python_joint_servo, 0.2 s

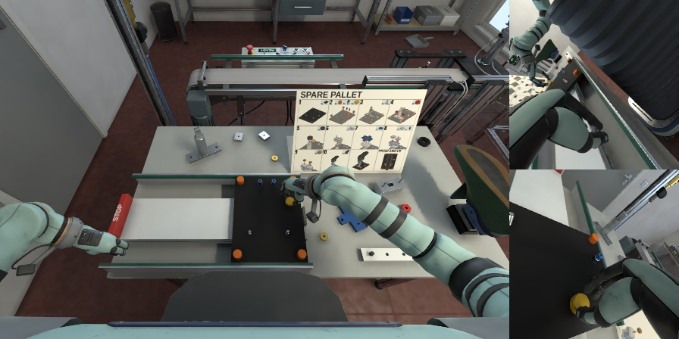R joints 18 36 -42 107 53 -66 23, 392 -109 100, 0 0 -100, 71 71 0, 20, tips 13 22 105, 20 54 106, 5 56 105. L joints -19 55 0 113 116 -92 -55, 224 347 124, 0 0 -100, -1 100 0, 0, tips 12 -31 104, 13 -48 106, 6 -36 62. Torso joints 378. Base. Head 0 54. Camera 74 1 718, 57 0 -82, 0 -100 0
right.servo_j([0.322, 0.622, -0.733, 1.865, 0.924, -1.153, 0.400])
right.gripper.move(0.020)
right.move_thumb(0.013, 0.022, 0.105)
right.move_index(0.020, 0.054, 0.106)
right.move_middle(0.005, 0.056, 0.105)
left.servo_j([-0.336, 0.954, -0.005, 1.965, 2.020, -1.606, -0.968])
left.gripper.move(0.000)
left.move_thumb(0.012, -0.031, 0.104)
left.move_index(0.013, -0.048, 0.106)
left.move_middle(0.006, -0.036, 0.062)
torso.move(0.378)
base.move(0.000, 0.000, 0.000)
head.move(0.001, 0.948)

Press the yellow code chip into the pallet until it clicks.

right.gripper.move(0.011)
right.move_thumb(0.013, 0.027, 0.105)
right.move_index(0.020, 0.048, 0.106)
right.move_middle(0.005, 0.051, 0.105)
left.move_thumb(0.012, -0.030, 0.105)
